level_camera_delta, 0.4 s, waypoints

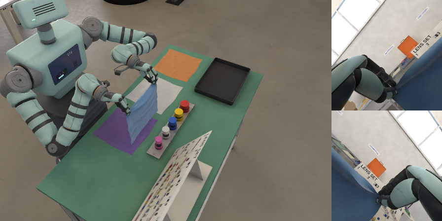R -155 806 686, 56 77 -32, 66 -64 -39, 0, tips 13 28 105, 16 39 104, 4 38 105. L -52 807 864, 55 77 -32, -67 64 38, 0, tips 12 -25 104, 18 -35 103, 3 -36 104. Base. Camera 1103, 0 76 65, 100 0 0

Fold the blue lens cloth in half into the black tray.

R500500501500500500500t501511496i500494497m500497498 L500500501500500500500t501495498i499503499m500500499 B502618501
